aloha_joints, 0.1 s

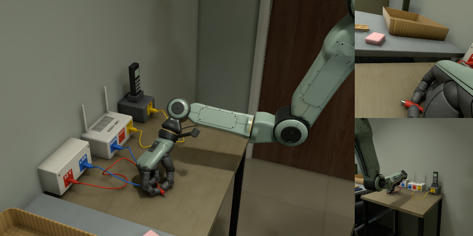R joints -10 13 84 42 -82 -39, 534 248 783, -28 26 -93, 57 82 5, 0, tips 22 42 129, 25 65 131, 8 53 79, -13 50 71. Torso joints 650. Base. Camera 133 1035 1608, 34 -78 -53, -92 -40 0
[-0.168, 0.222, 1.474, 0.741, -1.426, -0.684, 0.00, 0.022, 0.042, 0.129, 0.025, 0.065, 0.131, 0.008, 0.053, 0.079, -0.013, 0.050, 0.071, 0.650, 0.000, 0.000, 0.000]

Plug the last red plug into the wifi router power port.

[-0.168, 0.224, 1.506, 0.738, -1.451, -0.661, 0.00, 0.023, 0.054, 0.123, 0.027, 0.053, 0.124, 0.008, 0.053, 0.076, -0.013, 0.050, 0.069, 0.650, 0.000, 0.000, 0.000]
